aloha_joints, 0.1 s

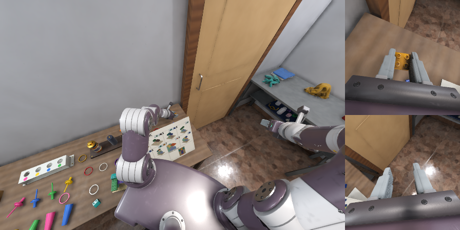R joints 30 2 12 126 95 21 62, 463 -325 418, 71 1 -70, 1 -100 0, 43. L joints 14 49 75 22 95 30 49, 599 210 83, 62 -35 -70, -51 -86 -2, 31. Torso joints 816. Base. Camera 13 25 903, 56 20 -80, 34 -94 0
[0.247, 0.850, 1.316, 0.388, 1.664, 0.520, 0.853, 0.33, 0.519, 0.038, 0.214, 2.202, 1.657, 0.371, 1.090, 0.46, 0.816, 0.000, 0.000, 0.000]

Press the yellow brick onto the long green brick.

[0.270, 0.551, 1.513, 0.516, 1.673, 0.539, 0.818, 0.00, 0.518, 0.038, 0.214, 2.202, 1.658, 0.371, 1.089, 0.46, 0.816, 0.000, 0.000, 0.000]
